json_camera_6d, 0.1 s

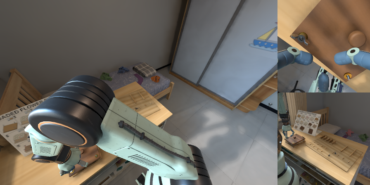R -335 396 538, 0 72 70, 67 -52 53, 37, tips 0 -27 132, 23 13 133, -23 13 133. Base. Camera 751, 0 -72 -70
{"arm": {"position": [-0.335, 0.396, 0.538], "rotation": [-0.740, -0.467, 0.484, 0.673, -0.516, 0.530], "gripper": 0.037, "thumb": [0.000, -0.027, 0.132], "index": [0.023, 0.013, 0.133], "middle": [-0.023, 0.013, 0.133]}, "base": [0.000, 0.000, 0.000]}

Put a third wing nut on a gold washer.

{"arm": {"position": [-0.294, 0.364, 0.569], "rotation": [-0.924, -0.263, 0.276, 0.382, -0.646, 0.662], "gripper": 0.037, "thumb": [0.000, -0.027, 0.132], "index": [0.024, 0.013, 0.133], "middle": [-0.022, 0.013, 0.132]}, "base": [0.000, 0.000, 0.000]}
